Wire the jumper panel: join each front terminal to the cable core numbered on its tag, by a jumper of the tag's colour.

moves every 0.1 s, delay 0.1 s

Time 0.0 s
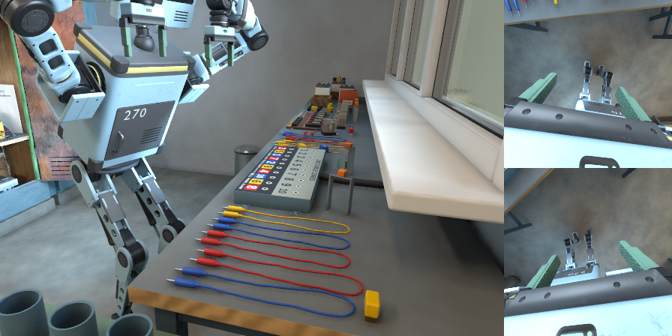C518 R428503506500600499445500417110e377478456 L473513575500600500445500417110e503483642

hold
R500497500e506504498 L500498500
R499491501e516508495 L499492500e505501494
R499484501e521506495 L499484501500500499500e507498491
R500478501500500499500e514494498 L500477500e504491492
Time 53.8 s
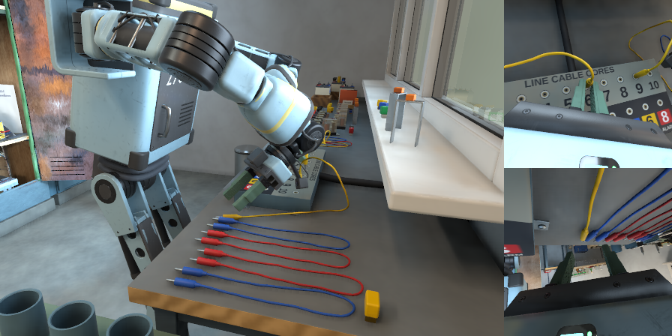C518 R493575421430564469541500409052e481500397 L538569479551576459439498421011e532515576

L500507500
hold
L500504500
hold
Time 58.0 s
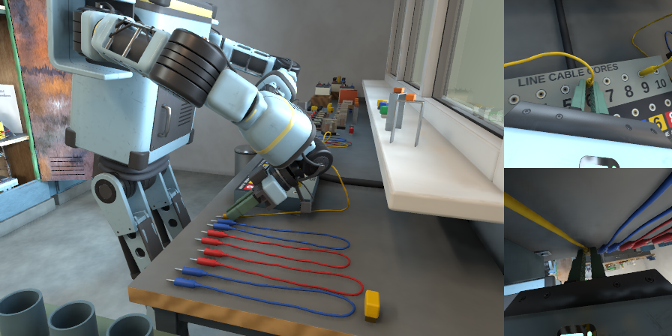C518 R492584422423564496505500400011e478506395 L538574479550576458438497421011e531517576

R502482502501500495500e495483492
R503472505501499491500e490475487 L500500501
R503465508502499487500e484471483 L498496502501499502500
R504462510502499484500e481471481 L495492504503500504500
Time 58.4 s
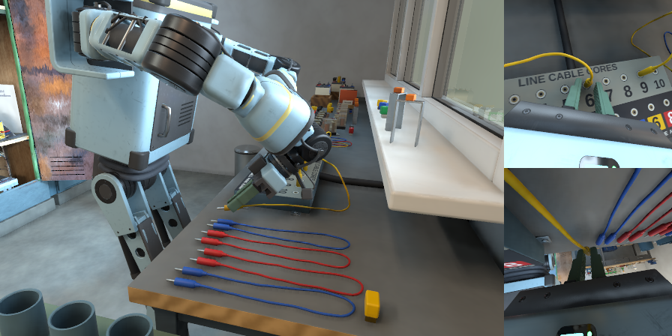C518 R493577422429570496506500400011e475500391 L538573479550575458438497421024e531517577

R505461510502500482500e479471482 L493482507506500507500e506480499
R505462511502500482500 L492475510509500511500e507473499
R507463513502499482500 L493464512510500512500e507467500
R509470517502499483500 L495462515511501514528e506468501
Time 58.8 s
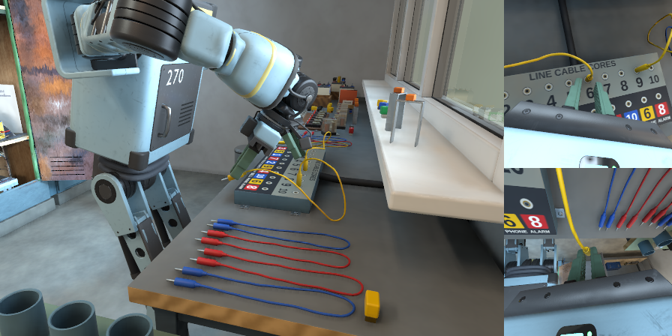C518 R495560427450586497507501400011e466487383 L536566482542583464438497421024e533510576

R512479524502500483500 L497463518512501514500e504470503
R515487530502500482500 L497468523512501514500
R517493535502499482500 L495481532512501514500
R519495538502499482500 L495493541512501515500
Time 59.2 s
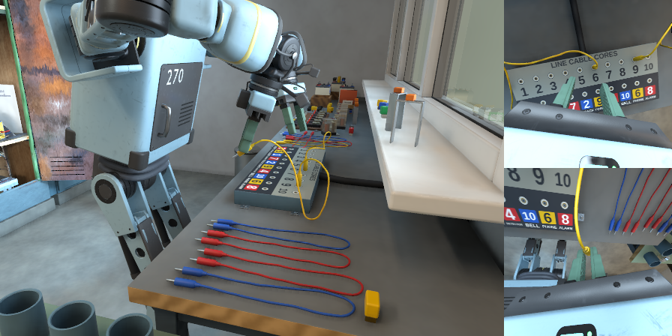C518 R500550437474597499508502400011e463481382 L534551490524595479438499422052e535497578

R519496539502499482500 L495500547512501515500
R519496538502499482500e516493513 L495503549513500514500
R518496537502499481500 L494505549513500514500
R518495537502499481500 L494505549512501514500
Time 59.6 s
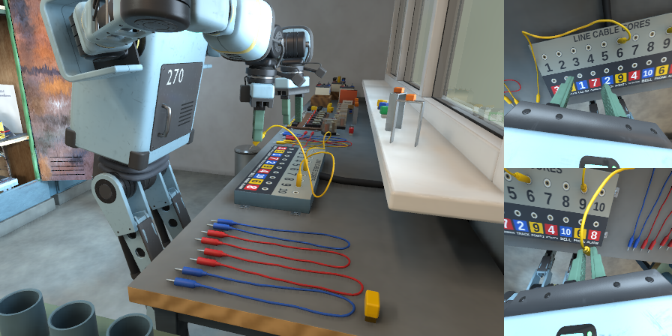C518 R508548454501600502510502401011e470479387 L532550510502600497437500423052e534496589

R518496537502499482500 L493506549512501515500e494500524
R519496537502499482500 L494505549513501515500e494499522
R518498535502500482500 L495504549513501514500e493501521
R517503533502500481500 L495505549512501514500e493497520
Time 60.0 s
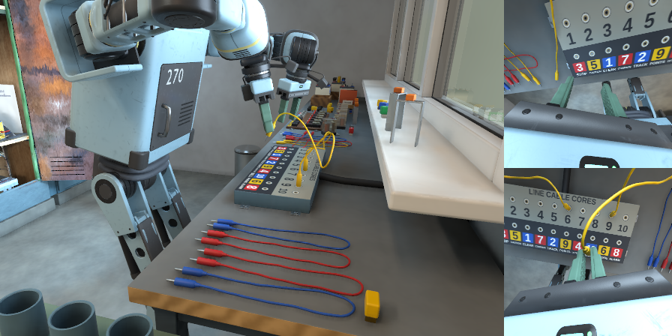C518 R516545470528596505512501401011e479477395 L529552531481597516435500424052e531496600

R514513527502499481500 L495508546512501514500e495494516
R510524520502499482500 L495514542513501514500e497494510
R507530513502499484500 L496524534513501514500e500499500
R505531509501499486500 L497532528512501514500e503502490
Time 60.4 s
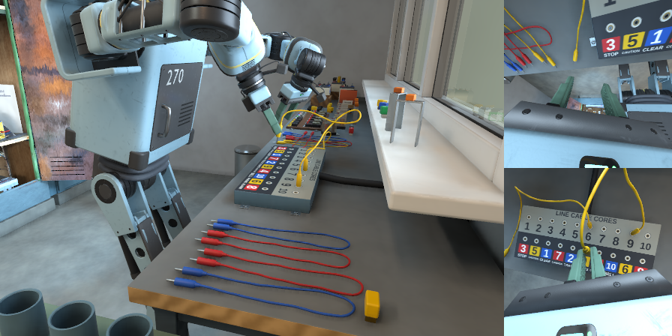C518 R522551482552585507513501401011e487483404 L527556551462586533434500425052e528494607

R503530506501499491500 L498537523512501513500e505512485
R502527503501500495500 L499537520511501512500e505520484
R501519501 L498529515508500509500
R500511500 L499518510505500505500
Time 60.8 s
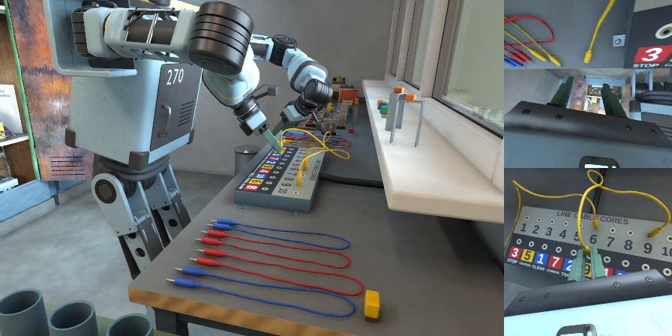C518 R523564485563577509514500401011e490496408 L526571562447570548433500426052e530499601

L500509505503501502500
R499503500
L500500499500500500500
R500500500
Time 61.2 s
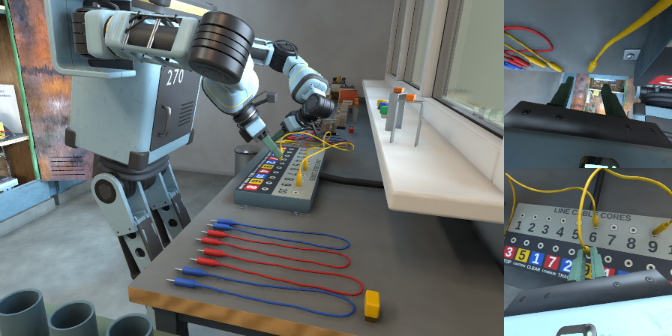C518 R523567485564576509513500401011e490498408 L525576565443564552433500426052e530503599

L500500500
hold
hold
R500501500
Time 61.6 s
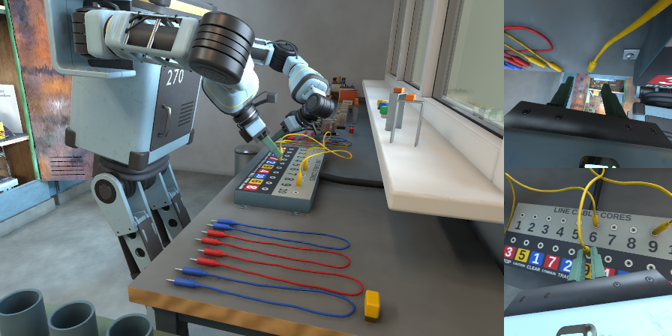C518 R523567485564577509513500401011e490498408 L525576565443564552433500426052e530503599

R500502501499500499500
R499503501
R499503501
R500505501
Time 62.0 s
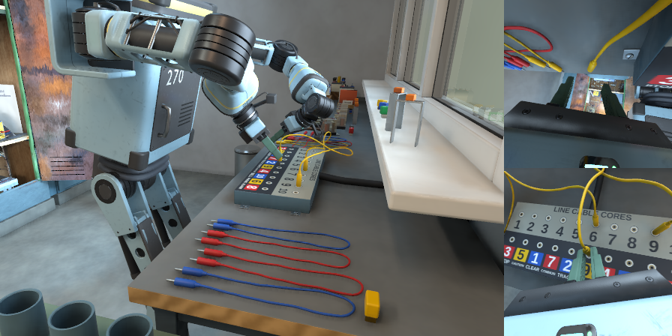C518 R523568485564576508513499401011e490499409 L525576564443564552433500426052e530503599

R500506501
R500506500
R500506500
Re501499502
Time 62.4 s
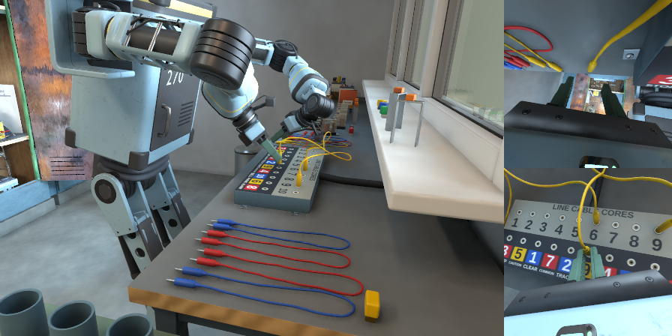C518 R523570486564576508514499401011e490501409 L525576564443564552433500426052e530503599

hold
hold
R500507500 L500503500500500500467
R500513500500500501500 L500506500
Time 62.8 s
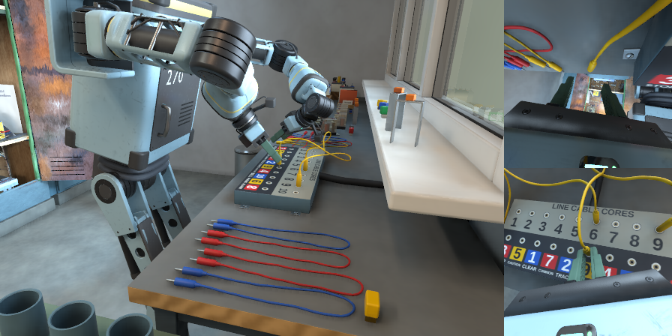C518 R523570486565576508513499401011e490500410 L525576565443564552433500426052e530503599

R500515500500500502500 L500509500500501500500
R500515499500500503500 L501512500
R500515499 L501514500
R499510499 L501513500
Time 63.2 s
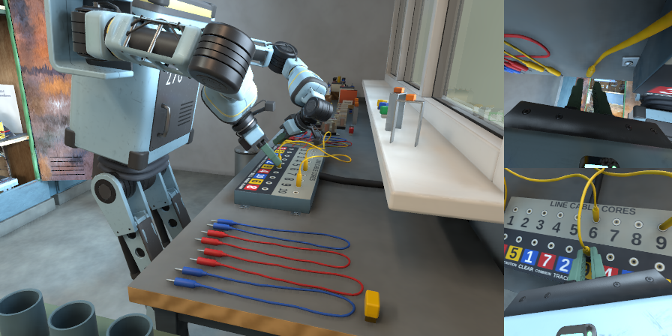C518 R523573486565576508513499401011e490503410 L525580565444564552432500426019e530505598

R500504499499499502500 L501510500
R500499500499499501500 L502507500
R500498500500500500500 L501503500
hold
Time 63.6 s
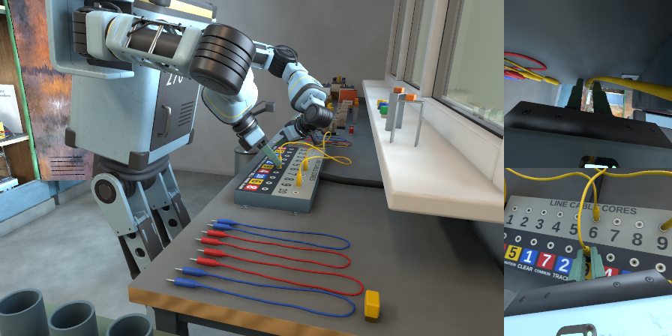C518 R523573486565576509514499401011e490503409 L525584565443564552432500426018e530508597

hold
L501502500499500500481
hold
hold
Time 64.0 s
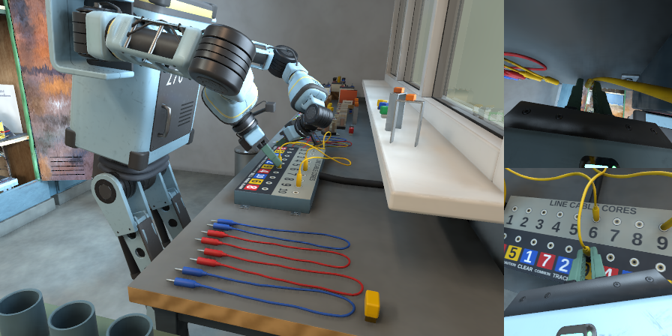C518 R523573486565576508514499401011e490503409 L525584565443564552432500426016e530508597

hold
hold
hold
R500498500500500500513 L499497498
L499490497498500499500
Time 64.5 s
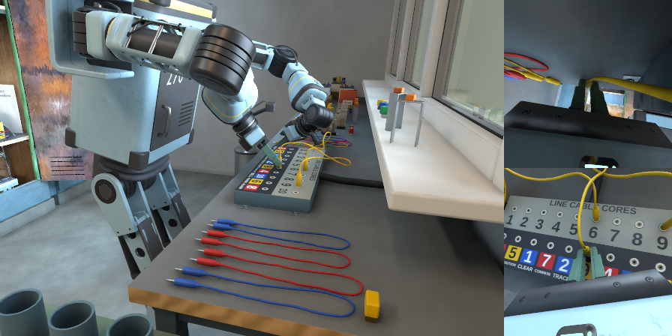C518 R523573486564576508514499401011e490503409 L526584565444564552432500426011e530508597

L499477495497500496500
R498500499 L498466492495500493500e499475515
R496497499499500502500e501492501 L498458489492500491500e497469519
R494492498499500505500 L498453487490499490500e495469521
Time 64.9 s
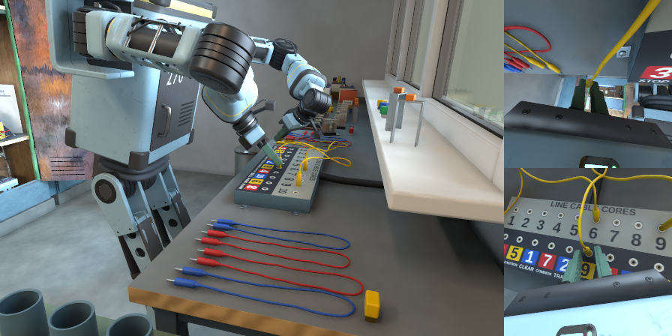C518 R523572485564576508514499401024e490503409 L525573562449571548432501427011e530501601

R491484497499500510500 L498453484490499489500e494471519
R489477495499501515500 L497457481490499488500
R490467492499502517500 L497466472490499488500
R491464488499503518528 L495479463490499488500
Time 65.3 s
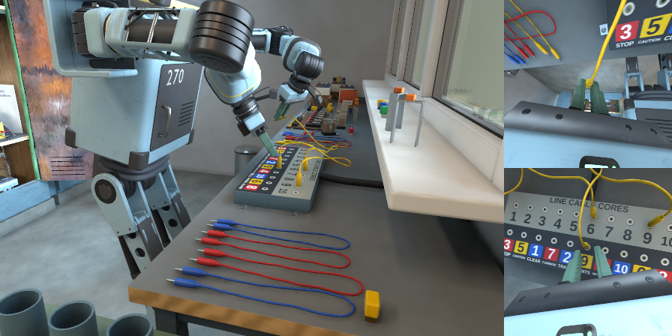C518 R519564484551586507513500401024e490494408 L524553554463586535433502426011e528489609

R492466484499503518500e488465487 L494489454490499488500
R491471480500503519500 L495494448489500487500
R488482472500503519500 L494497446489500487500
R485494465500503519500 L494498446489499488500e509494468
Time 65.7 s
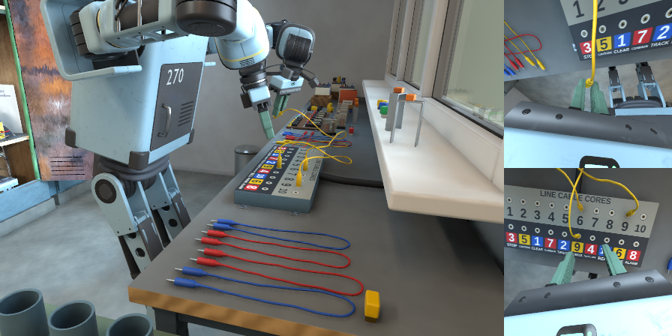C518 R515550476527596505509503400052e485480402 L522549534480596520434502425011e530484602

R483501461500503519500 L494497446489499488500e507492466
R482503459500503519500 L494496446489499487500e506493464
R482504458500503519500 L494497446489500487500e505495464
R482506458500503520500 L494498446489500487500e503497461
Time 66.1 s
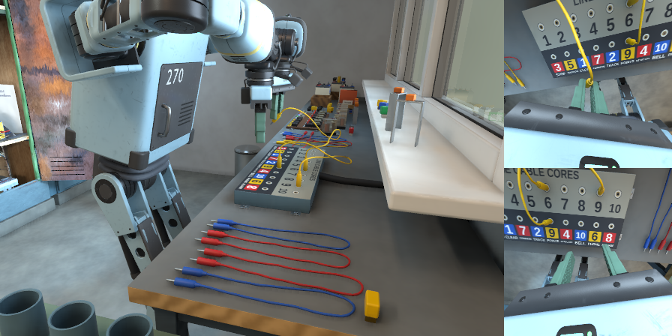C518 R508550459499600504503504400052e475479391 L519547511498600504436502424011e533482586

R483505459500503519500 L495496446488499487500e500495460
R482505459500503519500 L495496447489499487500
R482505459500503519500 L495497447489500487500
R483504459499503518500 L495496446489500487500
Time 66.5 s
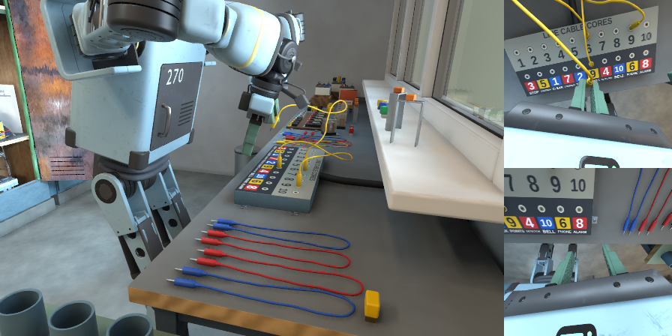C518 R500552441471596506497505400052e466483384 L516546487517598488437502423011e534480568

R484509462499502518500 L494497447489499487500
R486515466500502519500 L494500449489499487500e489499457
R489525472500503519500e506514503 L496509456489500487500
R491532477499503518500 L498519464489500487500
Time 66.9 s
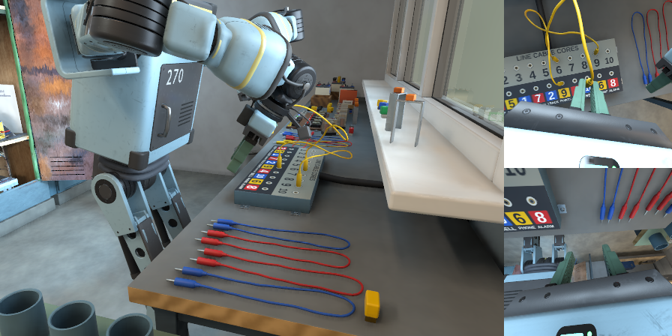C518 R494558425446584507492504400052e462488381 L513545464535590473438501422011e530480549

R492535481499502517500 L499530475490499488500
R492535484500502516500 L500539485492499490500
R495526488500502512500 L501538493495500493500
R497517492500502508500 L501532497497500496500e497520493
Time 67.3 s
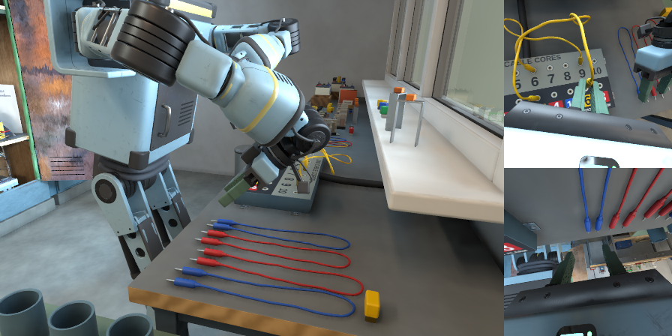C518 R490572417427568510488501401052e467497385 L512559454549578462439500421011e526488537

L500522500
R499503499499500501500 L500514501
hold
L500503501
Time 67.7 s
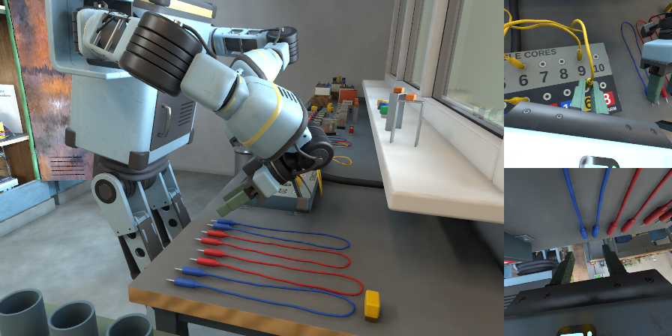C518 R490575415424564510487500401052e469501386 L512567454551577460439500421011e525495535

hold
hold
hold
hold
